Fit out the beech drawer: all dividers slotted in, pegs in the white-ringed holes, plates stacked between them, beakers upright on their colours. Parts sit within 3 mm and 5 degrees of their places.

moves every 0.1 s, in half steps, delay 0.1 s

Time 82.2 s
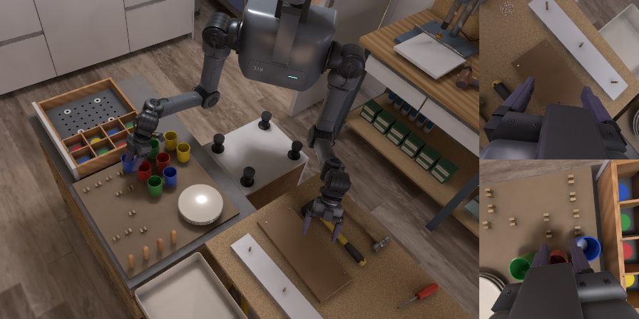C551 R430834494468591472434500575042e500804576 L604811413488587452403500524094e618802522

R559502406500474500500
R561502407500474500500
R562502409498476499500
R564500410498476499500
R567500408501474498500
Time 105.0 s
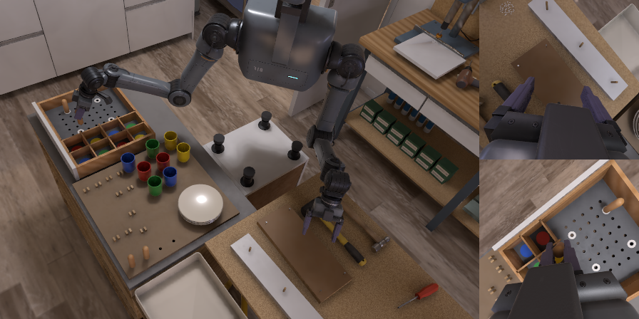C551 R365823551458591493485501599021e472797569 L604811413488587452403500524094e618802522

R473564537
R492572512499504502500
R502560501e506500532
R504540499e501498522
R500522500
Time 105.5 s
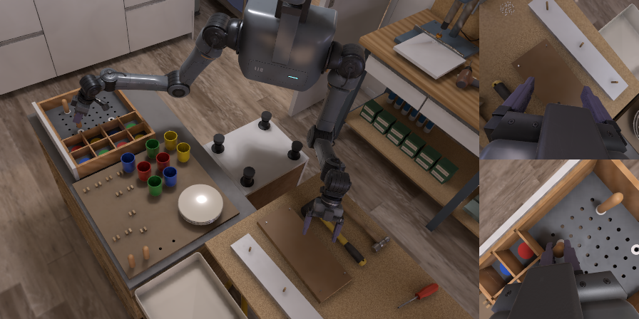C551 R360839558458590496491500600021e469795581 L604811413488587452403500524094e618802522

R499514497
hold
hold
hold
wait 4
R500508500502498501500
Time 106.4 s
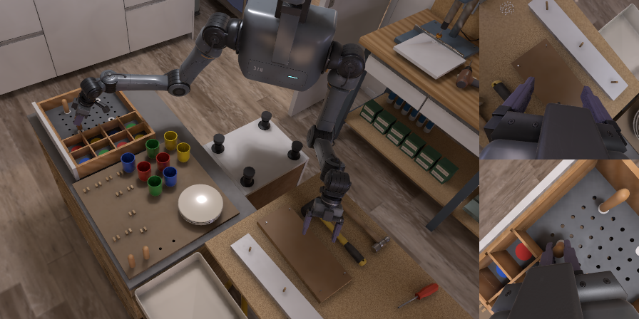C551 R360841558458590496491500600021e469795582 L604811413488587452403500524094e618802522

R500518500
R499516502
R500510500
R499504497
R497502497
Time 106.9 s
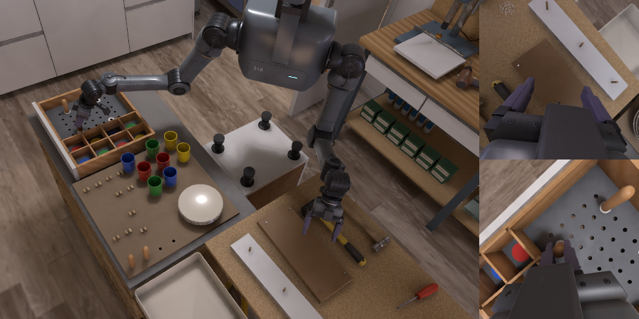C551 R360844558457590497490499600021e469795583 L604811413488587452403500524094e618802522

R497502501
R499500504
R503500503
R504500501
R503502499
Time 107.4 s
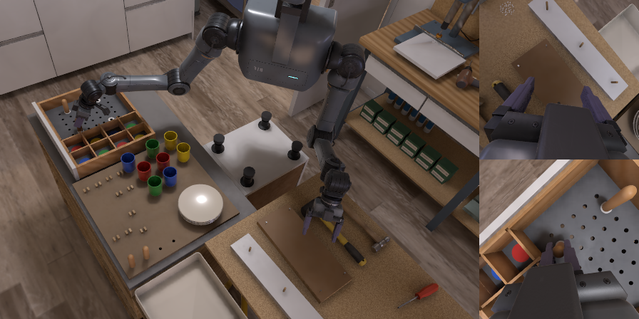C551 R360845558457590496490500600021e469795583 L604811413488587452403500524094e618802522

R501502496
R501504498
R498506499
R499510502
R499512502
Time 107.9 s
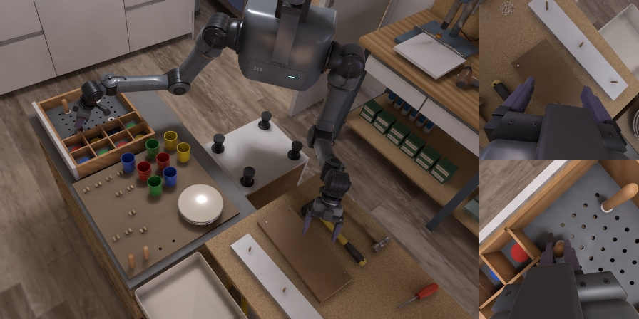C551 R360846558457590497490499600021e469795584 L604811413488587452403500524094e618802522

R500510500
hold
hold
R500504500500500500519
hold
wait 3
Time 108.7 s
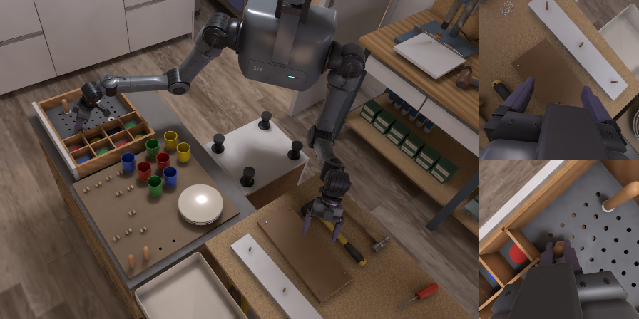C551 R360847558457590496490499600021e469795584 L604811413488587452403500524094e618802522

hold
hold
hold
R502494501
R502480501
R501460498
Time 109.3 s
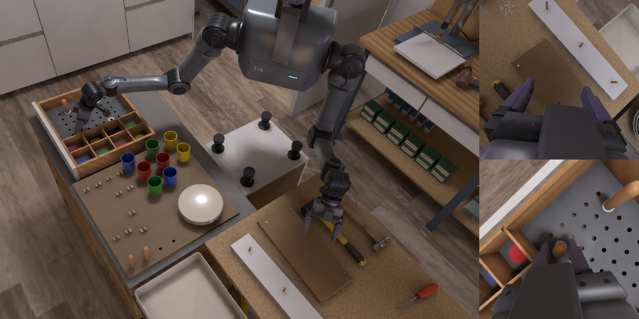C551 R360847558457590497490499600040e469795584 L604811413488587452403500524094e618802522

R502438494
R512432477500494500503
R529444451500488500500
R545466429500484500500
R554488415500482500500
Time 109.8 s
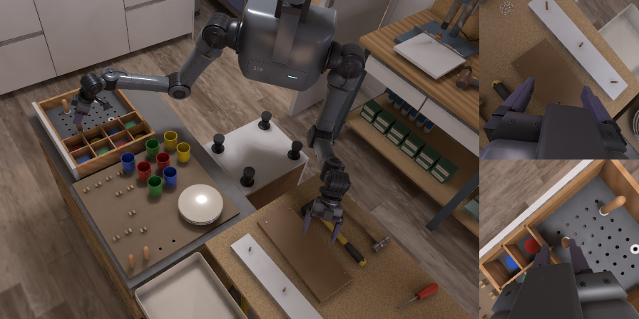C551 R363832553457590494486499599043e471796577 L604811413488587452403500524094e618802522

R557500412500480500500
R556500409500480500500
R556500409501480498500
R556500409501480498500
R556502409500480500500
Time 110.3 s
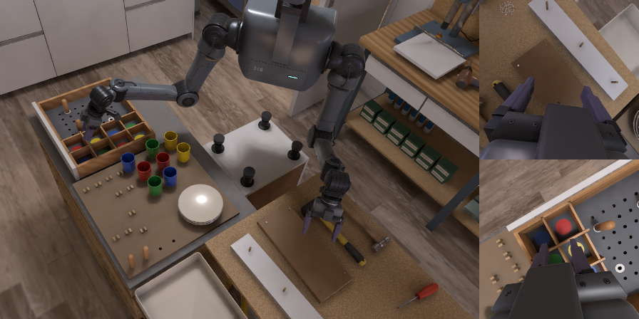C551 R378830528459590487468499595043e479800571 L604811413488587452403500524094e618802522

R558500410500480500500
R557500412498478499500
R556500409498478499500
R558500410501480498500
R558500410501480498500
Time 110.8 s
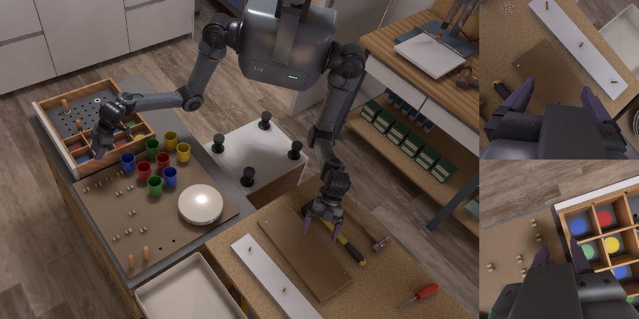C551 R394830503462590479450499587043e483801566 L604811413488587452403500524094e618802522

R556500409498480499500
R558500410498480499500
R558500410500480500500
R558500410500478500500
R557500412500478500500
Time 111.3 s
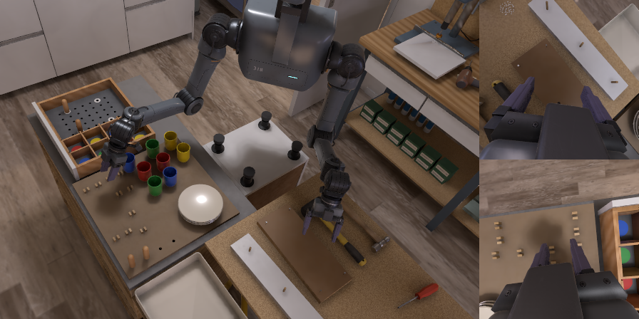C551 R410831478467591473435499576043e482800560 L604811413488587452403500524094e618802522

R558500410499480497500
R558500410499480497500
R558500410500480500500e485482457
R557500412500480500500e484480454
R557500412498480499500
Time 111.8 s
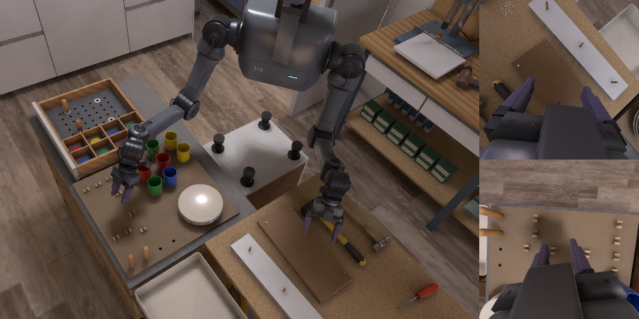C551 R425831453474591467421499561043e479796549 L604811413488587451403500524094e618802522

R560500410498478499500
R560500410500478500500
R560498410500480500500
R557498412498480499500
R553500417499480497500
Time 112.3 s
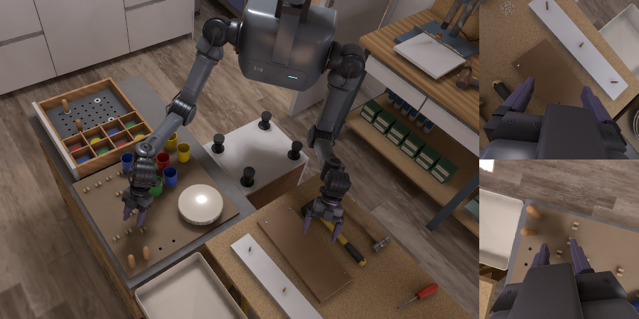C551 R441831428481591463411499545043e477789533 L604811413488587451403500524094e618802522

R548504427501484498500
R538508443500488500500
R525514464500490500500
R512516483
R506514494
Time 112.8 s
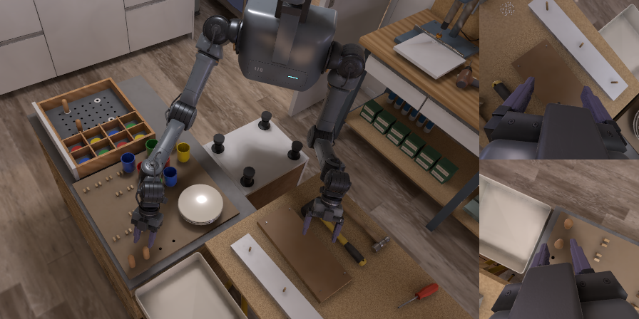C551 R453833410487591461405500532043e478780519 L604811413488587451403500524094e618802522

R503508497
hold
hold
hold
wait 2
R500512500
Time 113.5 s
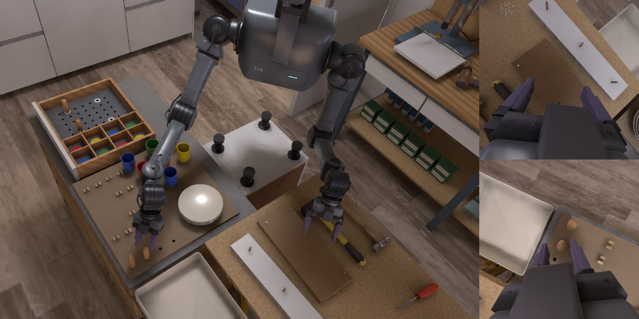C551 R453834409487591460405500531043e478779518 L604811413488587452403500524094e618802522

R498528499
R498546499497500501500
R498554499
R497550501
R498532499
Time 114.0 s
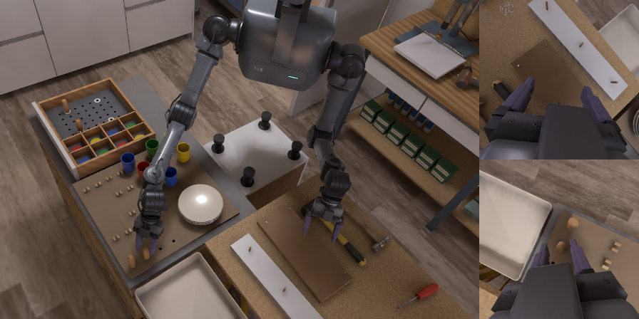C551 R453844409487591460405500531043e478779518 L604811413488587452403500524094e618802522

R500516500
R500504500
hold
R500500500500500500460
R500500500500500500460
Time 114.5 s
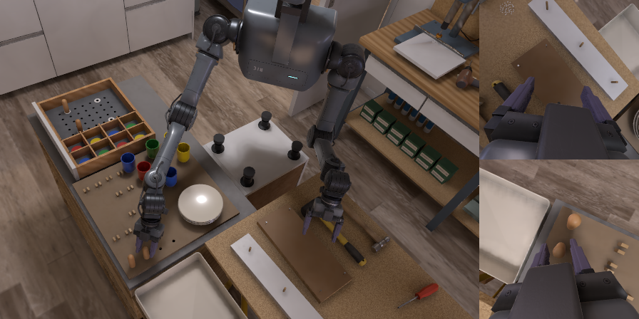C551 R453848409487590459405500531043e479778517 L604811413488587452403500524094e618802522

R500500500500500500460
R500500500500500500462
hold
hold
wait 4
R500486500
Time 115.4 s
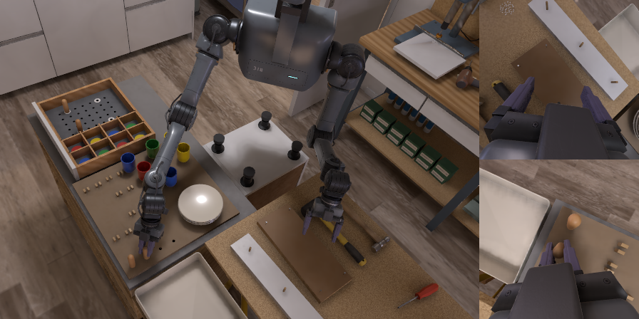C551 R453848409487590459405500531021e479778517 L604811413488587452403500524094e618802522

R500468500
R500444500
R499426502
R495416509500502500500
R489418520500504500500
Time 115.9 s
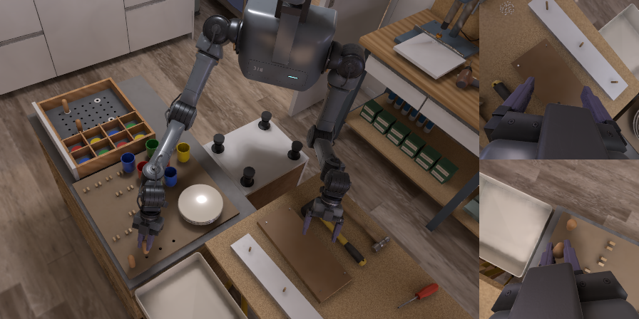C551 R453834410487590459405500531021e478780519 L604811413488587452403500524094e618802522

R478438547500510500500
R466460575500516500500
R460482594503520499500
R456496599503522499500
R456502599500524500500
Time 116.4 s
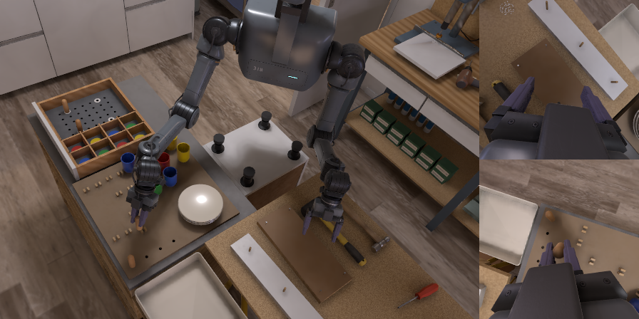C551 R445821427482590461410500543021e480788529 L604811413488587452403500524094e618802522

R456504601500524500500
R455504603500522500500
R454502600500522500500
R454502600502522501500
R456502601502522501500
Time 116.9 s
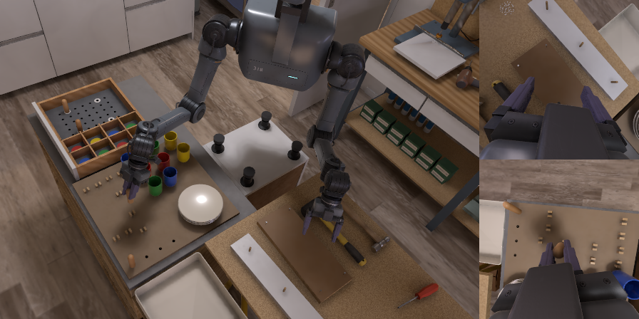C551 R433822455474590466421501562021e486798547 L604811413488587452403500524094e618802522

R456502601500522500500
R456502599500522500500
R456500599502522501500
R456500599502524501500
R456500601500524500500e524506523
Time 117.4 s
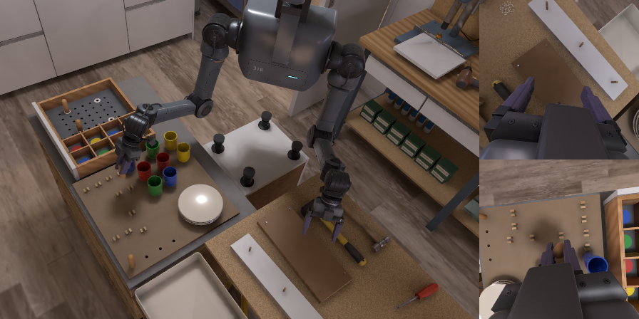C551 R421822483467590473436500577021e493803559 L604811413488587452403500524094e618802522

R456500601500522500500
R456500599500522500500
R456500601502522501500
R456500601502522501500
R457500602500522500500
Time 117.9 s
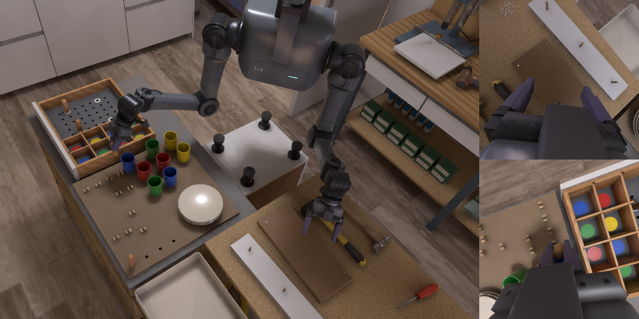C551 R409822512462590480454500589021e499804564 L604811413488587452403500524094e618802522

R458500600500522500500
R456500599502522501500
R456498601502524501500
R455498603500524500500
R456500601500522500500
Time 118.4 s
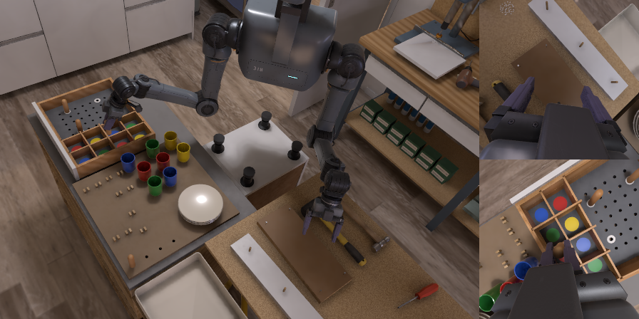C551 R397822540459590489474500597021e500804564 L604811413488587452403500524094e618802522

R456500599502522501500
R457498604502522501500
R457498604500522500500
R458500600500522500500
R458498600501522503500
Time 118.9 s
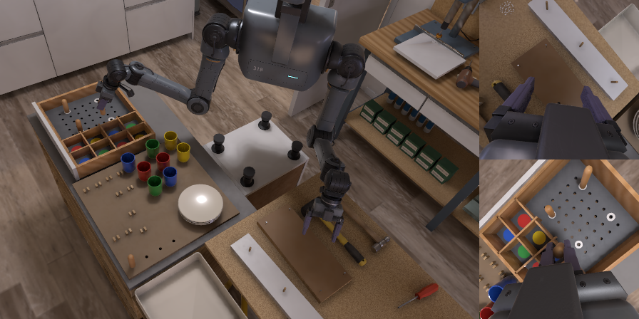C551 R385822568458591497494501600021e492803565 L604811413488587452403500524094e618802522

R457498604501522503500
R457500602500522500500
R457500602500524500500
R458502600502522501500
R463518593502520501500
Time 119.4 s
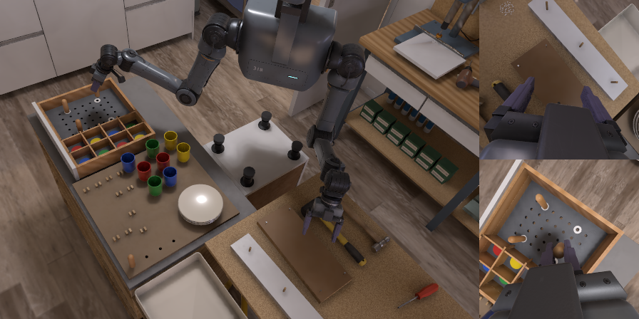C551 R374822596458590506516500599021e481801575 L604811413488587452403500524094e618802522

R467540580500518500500
R482562549500512500500e497492552
R494574517
R501566503
R503544497
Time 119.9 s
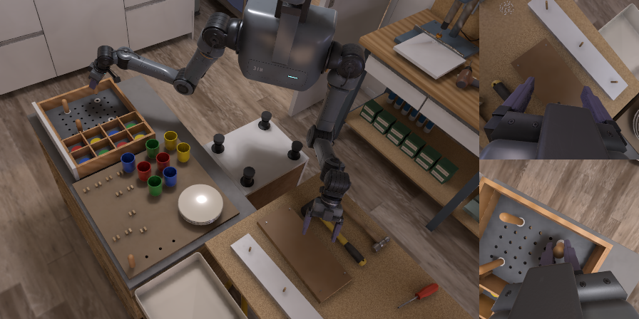C551 R368836611459590512527500596021e477798588 L604811413488587452403500524094e618802522

R499524497
R498514499
R500506500
hold
R501500498
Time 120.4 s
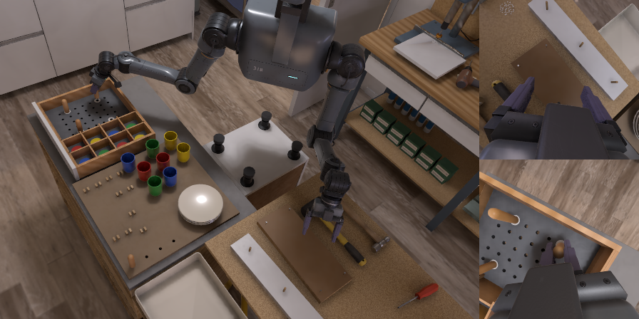C551 R368841611459590511526500596021e479798590 L604811413488587452403500524094e618802522

hold
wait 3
R498508499
R498516499501500503500
R498514499
R500510500
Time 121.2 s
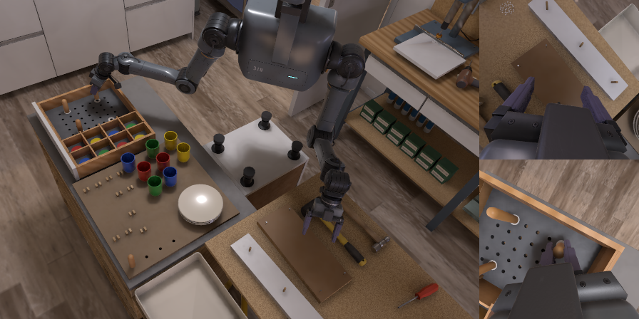C551 R367843610458590512526500596021e479798590 L604811413488587452403500524094e618802522

R498506499
R496502499
R497500501
R499500502
R501500503
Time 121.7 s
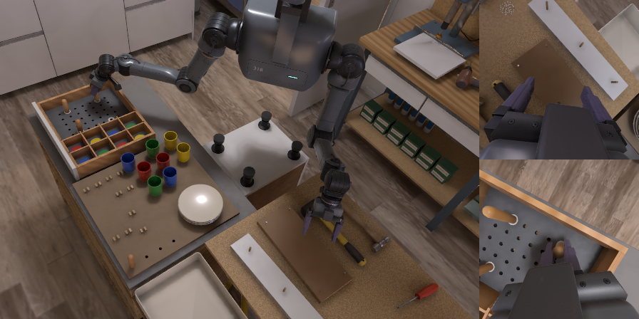C551 R367845610458590512526499596021e479798591 L604811413488587452403500524094e618802522

R504502499
hold
R501500496
R499502497
R498506499
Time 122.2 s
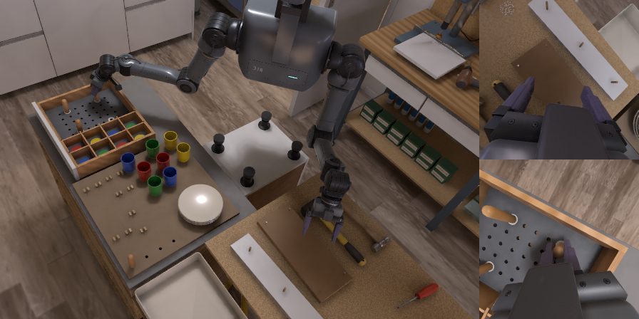C551 R368845610457590512526499596021e480798591 L604811413488587452403500524094e618802522

R500512500
R500514500
R500510500
hold
hold
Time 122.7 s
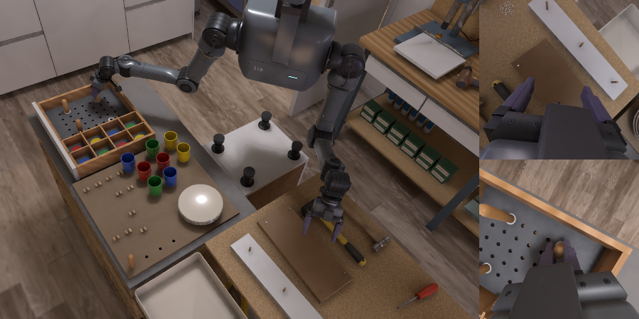C551 R367847610458590512526500596021e480798591 L604811413488587452403500524094e618802522

hold
R500504500500500500519
hold
hold
hold
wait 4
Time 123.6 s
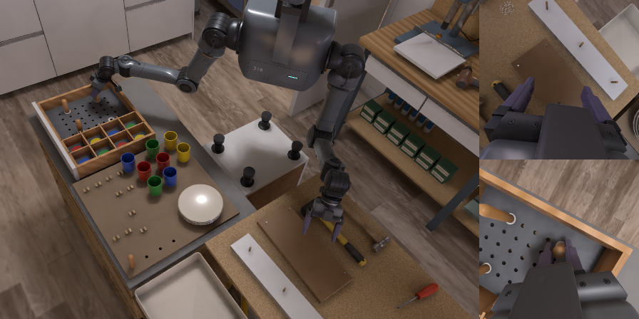C551 R367847610458590512526500596033e479798591 L604811413488587452403500524094e618802522

R500498500
hold
R500492500
R500478500
R501458496
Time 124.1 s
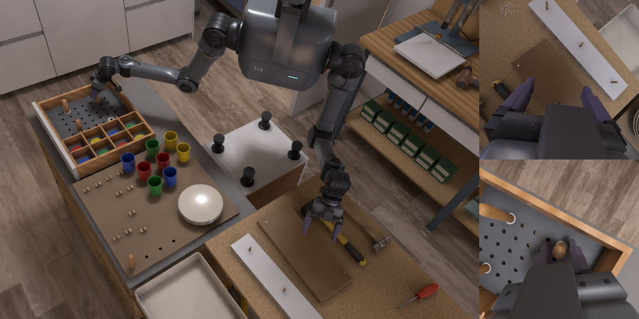C551 R368847610458590512526500596040e480798591 L604811413488587452403500524094e618802522

R503436492
R510432472500494500503
R520446439500488500500
R530472411500482500500
R534490398499480502500
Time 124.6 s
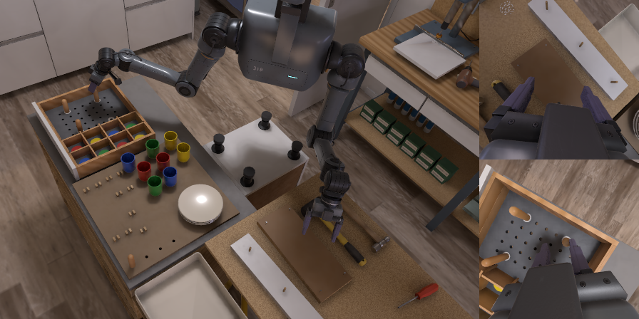C551 R370832603457590510522500598040e480799585 L604811414488587452403500524094e618802522

R537498396499480502500
R537500396497478501500
R535500396497478503500
R534500393497478503500
R536502394499478502500
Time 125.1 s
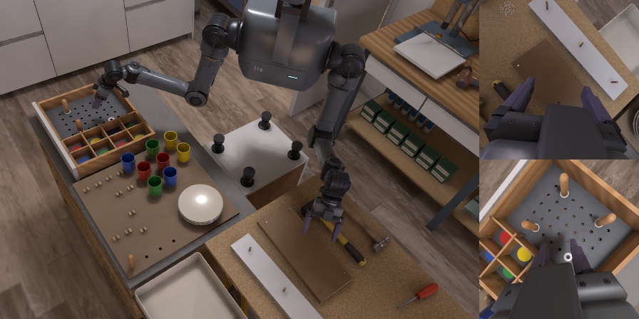C551 R379830575454589500502501600043e491803576 L604811413488587452403500524094e618802522

R536500394499478502500
R537500396497480501500
R537500396497480501500
R537500396497478501500
R537502394497478501500
